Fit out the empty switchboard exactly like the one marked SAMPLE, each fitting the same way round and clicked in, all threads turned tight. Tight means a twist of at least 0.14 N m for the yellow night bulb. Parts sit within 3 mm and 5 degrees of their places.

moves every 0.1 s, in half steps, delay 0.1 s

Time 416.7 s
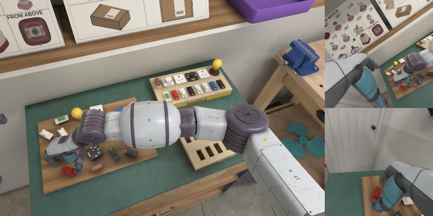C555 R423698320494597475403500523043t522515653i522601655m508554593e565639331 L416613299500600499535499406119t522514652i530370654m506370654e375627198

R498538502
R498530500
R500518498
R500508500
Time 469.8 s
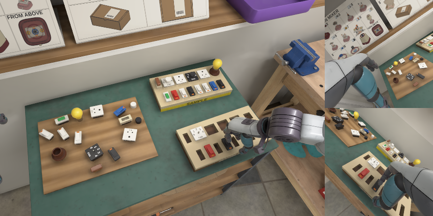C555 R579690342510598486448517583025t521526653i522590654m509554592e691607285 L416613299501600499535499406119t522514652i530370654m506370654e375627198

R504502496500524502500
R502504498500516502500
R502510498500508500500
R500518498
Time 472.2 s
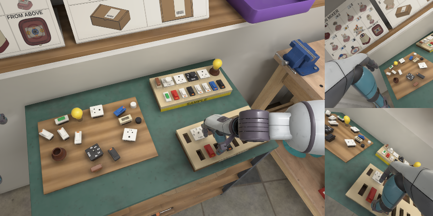C555 R552689344506599487457515589043t521515653i521602654m509554592e674603305 L416613299500600499535499406119t522514652i530370654m506370654e375627199

R367500510504492502500e382492584
R367498510504492504500e379494573
R367500510504494504500e382498563
R366502512504494504500e378500555
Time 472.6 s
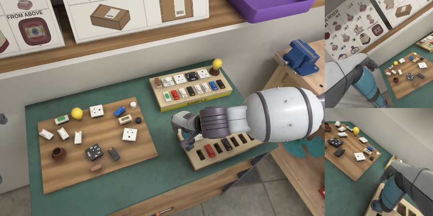C555 R523689346506599489452512587042t521515653i521601654m509554592e648600323 L416613299500600499535499406119t522514652i530370654m506370654e375627198

R366500512506492503500e379502547
R368500512506492503500e380504539
R369500510506492505500e379506531
R368500512504492504500e381508523
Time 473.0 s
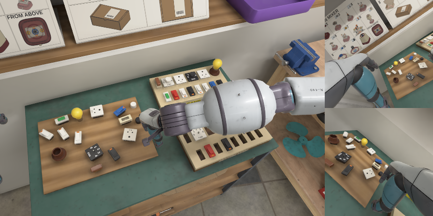C555 R495689349505600492447510584042t521515653i521601654m509554592e621600334 L416613299500600499535499406119t522514652i530370654m506370654e375627199

R368500512504492504500e384510515
R368500512506492505500e383510509
R368500512506492505500e383512503
R368500514504494504500e384516497
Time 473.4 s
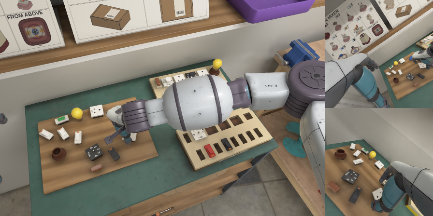C555 R466689351504600494442507581042t521515653i521601654m509554592e594602338 L416613299500600499535499406119t522514652i530370654m506370654e375627198

R368498514506494505500e384518491
R370500514506492505500e385516483
R370500514506492505500e386516477
R370500514506492505500e386520471
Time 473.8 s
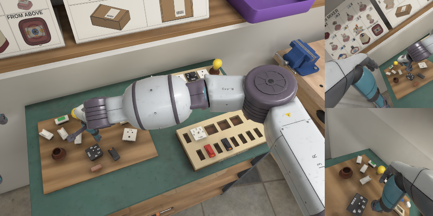C555 R437689354502600496438504578042t521515653i521601654m509554592e568605336 L416613299500600499535499406119t522514652i530370654m506370654e375627199

R376514511504494504500e389532466
R394516514506494505500e405530463
R419522513506496505500e427528467
R451524508504498504500e456530480
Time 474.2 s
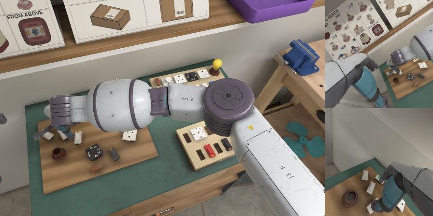C555 R412691356501600498434502575042t521515653i521601654m509554592e544610328 L415613299500600499535499406119t522514652i530370654m506370654e375627198

R481520506e485530493
R497510508e504524498
Re506522501
hold
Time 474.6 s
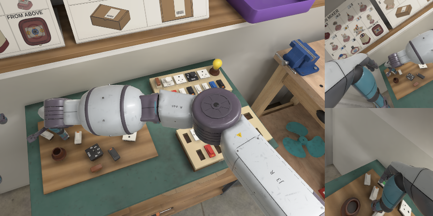C555 R407694357500600499433500575042t521515653i521601654m509554592e538616325 L416612299500600499535499406119t522514652i530370654m506370654e375627198

hold
hold
hold
hold
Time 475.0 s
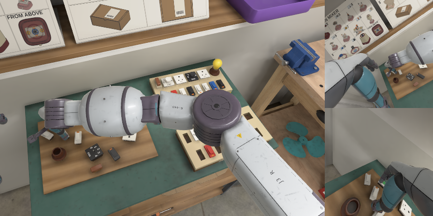C555 R407695357499600500433500575042t521515653i521601654m509554592e538618325 L416613299501600499535499406119t522514652i530370654m506370654e375627198

hold
R500522502
R500542504502498500500e500542496
R500548504e503556494
R501538506e503542494
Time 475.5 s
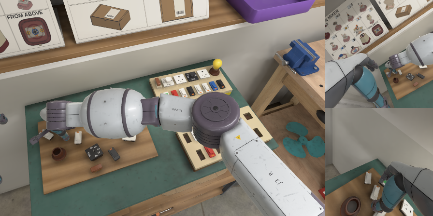C555 R408699357500600500433500574042t521515653i521601654m509554592e538622325 L416613299500600499535499406119t522514652i530370654m506370654e375627198

R502522504
R500512498
hold
hold
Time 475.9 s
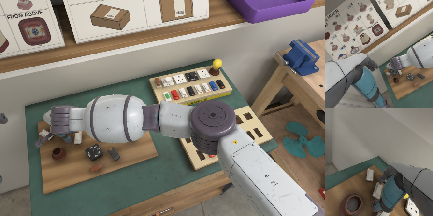C555 R408705358499600500433499574042t521515653i521601654m509554592e538628324 L416613299500600499535499406119t522514652i530370654m506370654e375627198

hold
hold
Rt500503500i500496500
Rt500506500i500493500
Rt500509500i501490500
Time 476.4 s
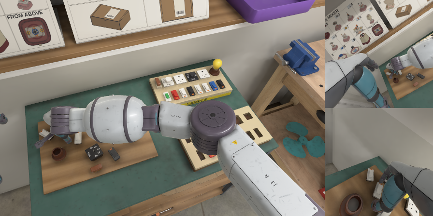C555 R408705358499600500433499574041t521515653i521600654m509554592e538628324 L416613299500600499535499406119t522514652i530370654m506370654e375627198

Rt500504500i500495500
Rt500503500i501495500
Rt501504500i501495500
Rt501516498i502484497m500500497
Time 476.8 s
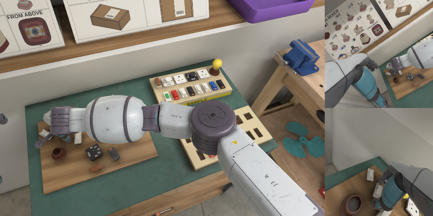C555 R408705358499600500433499574032t521521653i522593655m509554592e538628324 L416613299500600499535499406119t522514652i530370654m506370654e375627198

Rt502527494i504474493m500499496
R502494500t502530493i504472492
R504482500500498500500t502531493i504471493m500500496
R520462500500490500500m500500496
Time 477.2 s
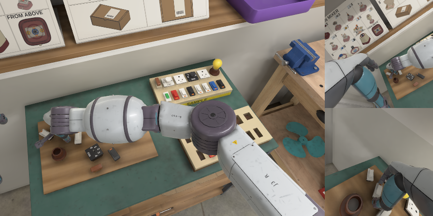C555 R408704358499600500433499574029t522523653i522591654m509553589e538627324 L416613299501600499535499406119t522514652i530370654m506370654e375627198

R545444496500478500500t502529493i504472493m500500496
R579436495498462500500t502527494i504474494m500500496e602460546
R609438494498448500500t502524495i503477495m500500496e630460550
R629454494498438500500t502522496i503479496m500500496e647476544
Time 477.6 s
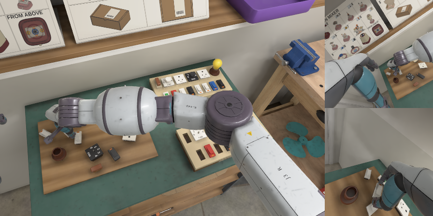C555 R414696357499600501425499566029t521523653i522591654m509554584e551622330 L415613299501600499535499406119t522514652i530370654m506370654e375627198

R635476492496432498500t502520496i503480496m500501497e648496530
R633490492496430498500t502519497i503481496e637510517
R631498490494432497500t502518497i503482496m500502499e624522505
R631502490494432497500t501517497i502483497m500501499e613532498
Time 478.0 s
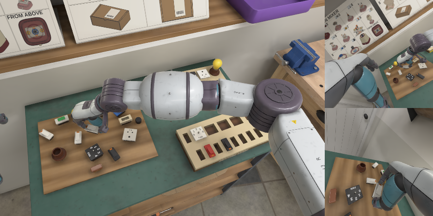C555 R444687355499600502402499519030t521523653i522591655m509555580e582619337 L416613299501600500535499406119t522514652i530370654m506370654e375627198

R633500490496432500500e601534493
R635504490494432497500t501518497i502482497e591534488
R635500490496430498500e578526487
R635502490496430498500e568518486
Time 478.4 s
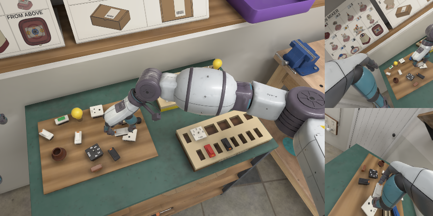C555 R472687353499600502404499470030t521523653i522591655m509556579e605625336 L416613299501600500535499406119t522514652i530370654m506370654e375627198

R635502490496430498500t501516498i502483497e562510486
R635500490496430496500i502484497e553504487
R636504488496430496500t501515498i502485497e549500488
R635502490496430496500e547496488
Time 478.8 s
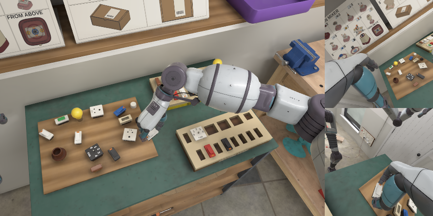C555 R501687351498600502431500427031t521522653i522591655m509556579e620628333 L416613299501600499535499406119t522514652i530370654m506370654e375627198

R635500490496430496500t502514498i502486498e547492486
R635500490498432496500e550488484
R637500491498432496500t501515497i502486497e552486483
R635502490498432496500e552488481
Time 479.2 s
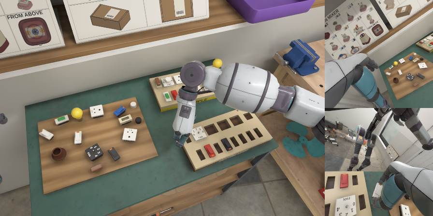C555 R526687349498600501470500405031t522522653i522591655m509556579e632626329 L416613299501600499535499406119t522514652i530370654m506370654e375627198

R631508490498432496500t501514498e554488479
R619518491499438494500t501517497i502483497e548482480
R595524493499452494500t501523496i503478496e540474484
R563522496498468496500t501524495i503477495e527476488
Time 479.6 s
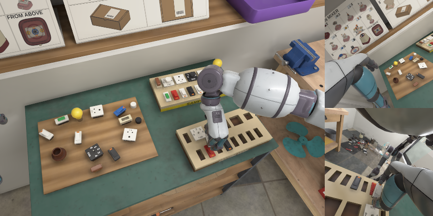C555 R558689346498600501523501403031t522522653i522591654m509556579e645624324 L416613299501600499535499406119t522514652i530370654m506370654e375628198

R532520497498482496500
R512514499t502521496i503479495
R504508500500498498500t502520497i503480496
R502504500t502519497i503481496
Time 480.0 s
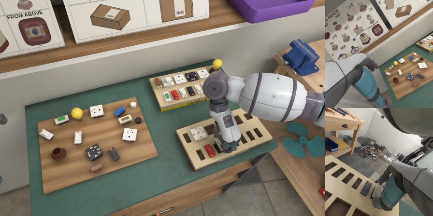C555 R566693345499600500538500408030t522523653i522591655m509556579e648621322 L416613299501600499535499406119t522514652i530370654m506370654e375627198

Ri502482497
Rt501518497i502483497
hold
Rt501516497i502484497
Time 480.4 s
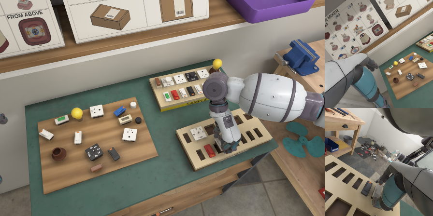C555 R567693345499600500538500408030t522523653i522591655m509556579e648621322 L416613299500600499535499406119t522514652i530370654m506370654e375627198

R498502498504500496500
R493504493513502489500t501515498i502485497
R489506491517502486500
R491506493517500486500t501516498i502484497e481490510
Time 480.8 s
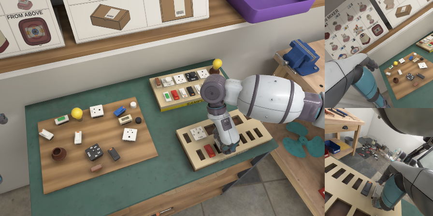C555 R566694345504600506538504407031t522522653i522591655m509556579e648621323 L416613299500600499535499406119t522514652i530370654m506370654e375627198

R493508493513500485500t501518497i502484497e481484512
R496508496507500491500e483482510
R498510496e491486505
R498504496
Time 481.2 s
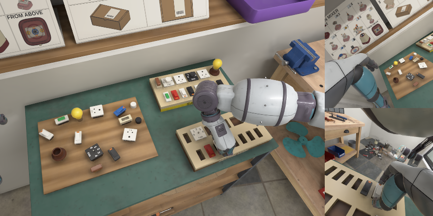C555 R565696344513598514538508408031t522522653i522591655m509556579e644619325 L416613299501600499535499406119t522514652i530370654m506370654e375628198

R497504492
R495504491
hold
R502504500491500509500
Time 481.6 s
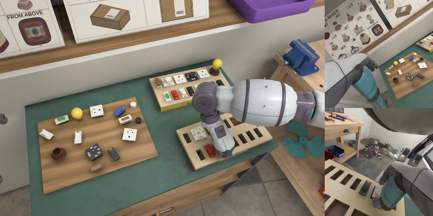C555 R564697343513598514538508408031t522522653i522591655m509556579e643618325 L416613299500600499535499406119t522514652i530370654m506370654e375627198

R508508505482500520500
R511510507480500524500
R511512507482500520500
R508510505489500513500
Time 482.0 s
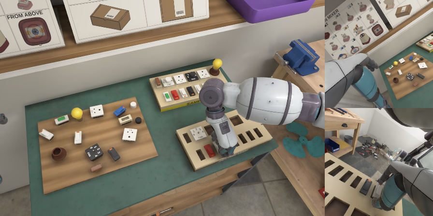C555 R565698344500600503538503407031t522522653i522590655m509556579e647620323 L416613299500600499535499406119t522514652i530370654m506370654e375627198

R506512505i502484497
R502510502i502483497
Rt501519497
hold
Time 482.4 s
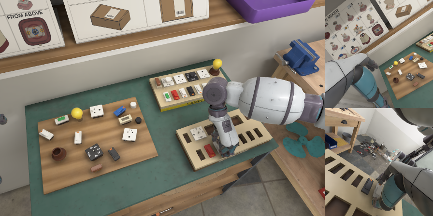C555 R566699344496600499538501407031t522522653i522591655m509556579e649621322 L416613299501600499535499406119t522514652i530370654m506370654e375627198

hold
Rt501517497i502484497
Rt500508499i501492499
Rt500499500i500500501
R502502500i500501500
hold
R500500502t500499500i500501499
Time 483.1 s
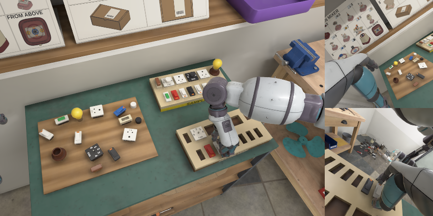C555 R566699344496600499538501407033t522520653i522592655m509556579e649621322 L416613299501600499535499406119t522514652i530370654m506370654e375627198

R500494502i500501500
R500478500t500495500i500506500m500500501e504484500
R500462500t500493500i500510500m500499507
R500460504t500493500i500510500m500500507
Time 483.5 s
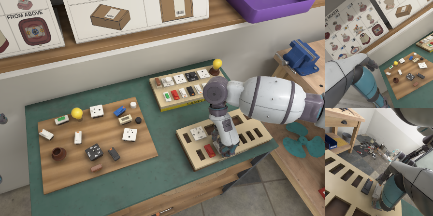C555 R566698344496600499538501407035t522519653i522593655m509556579e649620322 L416613299500600499535499406119t522514652i530370654m506370654e375627198

R495466510504500500500t500496500i500506500m500500507
R485482531514500501500i500502500m500500507
R477496550522500504500m500499506
R478504548522500504500m500499505e485490509
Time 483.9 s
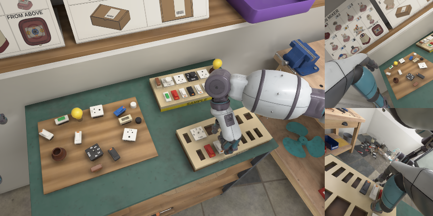C555 R565690346496600502538504407047t522512653i522604655m509555587e649617323 L416613299500600499535499406119t522514652i530370654m506370654e375627198

R485506533516500501500
R493510515
R500520504
R502524500
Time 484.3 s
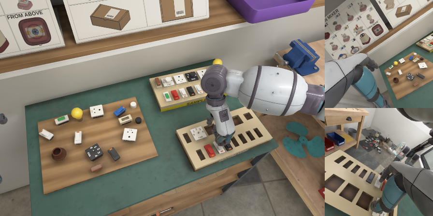C555 R561691355494599515537516409047t521512653i522604655m509554593e646616324 L416613299500600499535499406119t522514652i530370654m506370654e375627198

R500524500
R498528500
R500528502
R500524502504500502500i500503501
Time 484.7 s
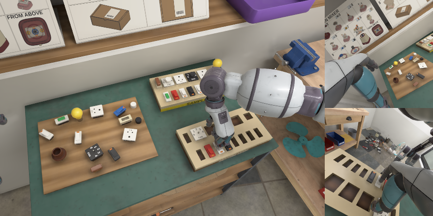C555 R561694355495599514538515409046t521512653i522602654m509554593e646617324 L416613299500600499535499406119t522514652i530370654m506370654e375627198

Ri499503501
hold
Ri499505500
R500522504i499506500
R500514504t500496500i500510500
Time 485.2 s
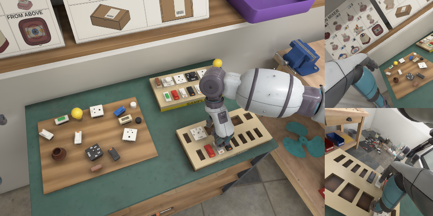C555 R561694355495599513538514409045t522512653i521601655m509554593e645618325 L416613299500600499535499406119t522514652i530370654m506370654e375627198

R500504502t500493500i500515500
R498496500t500491500i500518499
R492486497t500494500i499518499
R471476491502498502500i499515498
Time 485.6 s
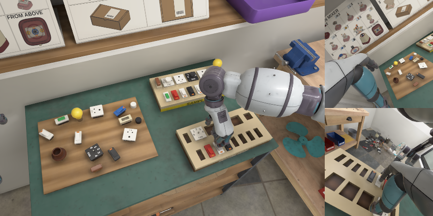C555 R561693356494599514538515409056t522506653i522609655m509554593e645617324 L416613299501600499535499406119t522514652i530370654m506370654e375627198

R443470489500496500500i500501500e458486520
R409480484498492498500i500493501e427490533
R383494479496490498500i500491501e398500541
R372502476494490497500e384510540
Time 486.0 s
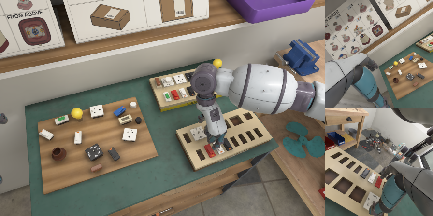C555 R549688353494599514541516410064t521503653i521619654m509554593e637615328 L416612299500600499535499406119t522514652i530370654m506370654e375627198

R367498478494490497500e378508533
R368500476494490497500e373508527
R370502474494490497500e370508520
R368502474494488499500e368496512
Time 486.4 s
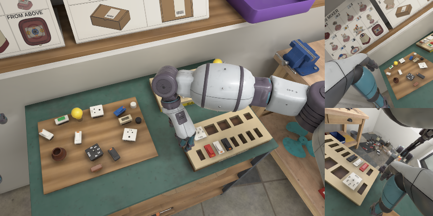C555 R521688348496599509548510413061t521503653i521614655m509554593e610617336 L416613299500600499535499406119t522514652i530370654m506370654e375627199

R368502476496488500500e361478505
R368498476496490498500e360480495
R370502474496490498500e359500487
R372512476496490498500e360514477
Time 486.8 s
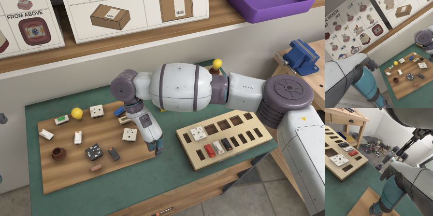C555 R493688343497600504555505417061t521503653i521614655m509554593e580615337 L416613299500600499535499406119t522514652i530370654m506370654e375627198

R378520477496490498500e364518467
R399526481498492500500e389520466
R427528487500494500500e419520468
R462524495
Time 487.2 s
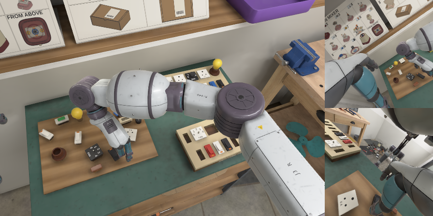C555 R467692338500600500561500420061t521503653i521614655m509554593e551618331 L415613299500600499535499406119t522514652i530370654m506370654e375627199

R486520497502498502500
R498512502
hold
R502502500500500500500
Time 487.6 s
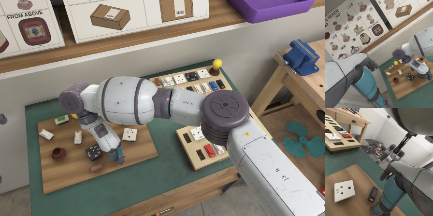C555 R462696337499600500562501422061t521503653i521614655m509554593e544621328 L416613299500600499535499406119t522514652i530370654m506370654e375627198

hold
R500500500
hold
R500504502t500501500i500498500
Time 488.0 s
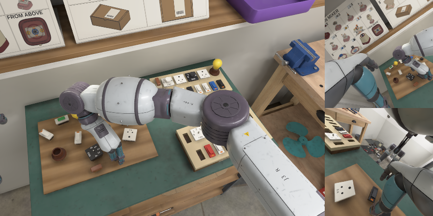C555 R462696337499600500562501422061t521503653i521614655m509554593e545621328 L416613299501600499535499406119t522514652i530370654m506370654e375627198

R500518504t500505500i500495500
R499534506t500508500i500492500
R499538506t500510500i500490500
R500530504500498498500t500511500i500489500
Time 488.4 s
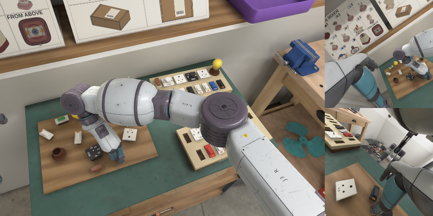C555 R462700338499600500562501422054t521507653i521609655m509554593e544623327 L416613299500600499535499406119t522514652i530370654m506370654e375627198

R500518502t500510500i500489500
R500510500500500500500t500510500i501489500
Rt500509500i501495500e500496500
Rt500502500i501495500
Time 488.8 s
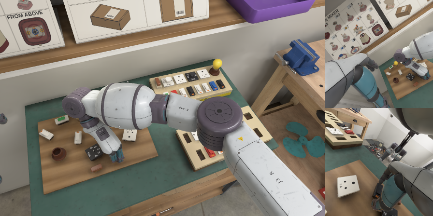C555 R462704338500600500563500422037t521518653i521597655m509554593e542626326 L416613299500600499535499406119t522514652i530370654m506370654e375627198

Rt500502499i500494499
Rt501513498i502483497m500500497
Rt502526495i504474494m500499496
R500498500t502530494i504472493m500499496
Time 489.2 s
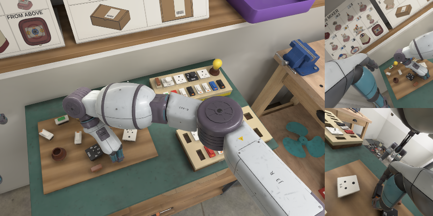C555 R462705338500600500562500422031t521521653i522591654m509554592e542626326 L416613299500600499535499406119t522514652i530370654m506370654e375627198

R502486500500502500500t503532492i505471492m500500496
R508472501500506500500t503531493i504471493m500500496
R530452507500518500500t503528494i504473493m500500496
R553438511500534500500t502526495i503474494m500500496e585468536
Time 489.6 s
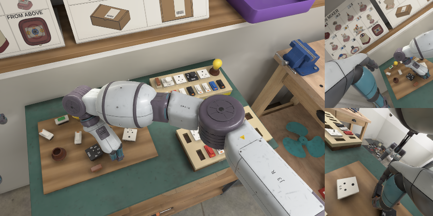C555 R462702338500600500561500421029t521523653i523590654m509553587e544624327 L416613299501600499535499406119t522514652i530370654m506370654e375627198

R583436516500552500500t502523496i503477495m500500496e627468544
R605448520498566500500t502521496i503479496m500500496e659480541
R616468523498574502500t502519497i503481496m500501497e676492532
R619486521496576502500t502517497i503482497m500501498e683500517
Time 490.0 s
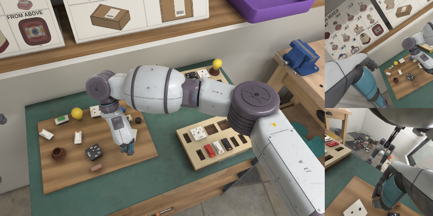C555 R478689341501600502530502405029t521522653i522590655m509553582e569618335 L415613299501600500535499406119t522514652i530370654m506370654e375627198

R619496521496578502500t501516498i502484497m500502498e685504501
R619498521498578502500t501515498e684502487
R619500521498576502500t501514498i501485497e681500472
R621502519496576502500e677498458
